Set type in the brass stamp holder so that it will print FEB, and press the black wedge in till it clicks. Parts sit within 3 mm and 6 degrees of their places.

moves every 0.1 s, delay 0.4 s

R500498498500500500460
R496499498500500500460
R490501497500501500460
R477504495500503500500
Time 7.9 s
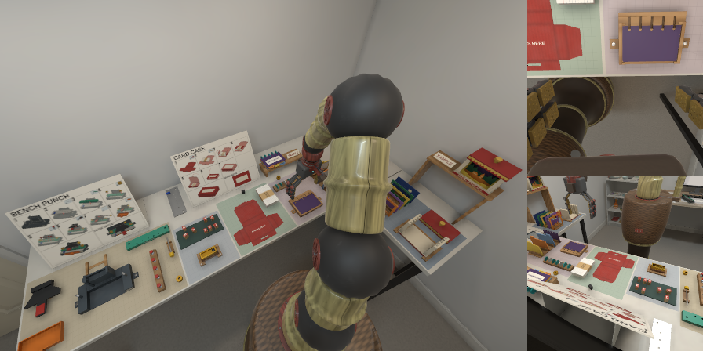C550 R544694390500600499585500552132e539548318

R465508492500506500460
R452511490501513500460
R443513488501521500460
R439514488501527501460
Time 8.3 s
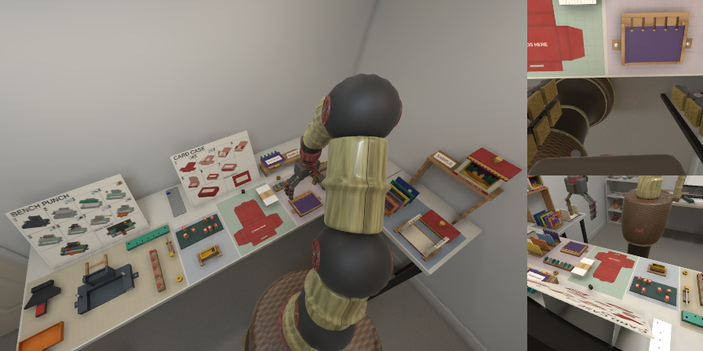C550 R541695389500600499586501551123e538549319

R438515488500529501460
R438515488500529501460
R438515488500529502460
R438515488501530502467
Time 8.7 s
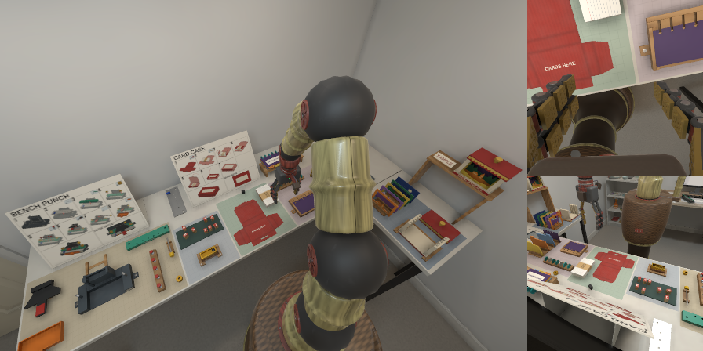C550 R521700386501600500595499530088e530550319

R438514488500530502500
R438515487500530501500
R438515488500530501500
R438516488500530501500
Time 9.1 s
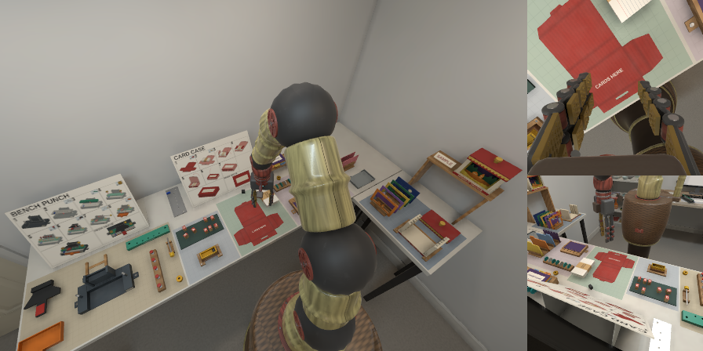C550 R496707381501600500599499488051e517553321

R438515489500530502500
R440519489501529502500
R442524489501528502500
R449527490500524502500
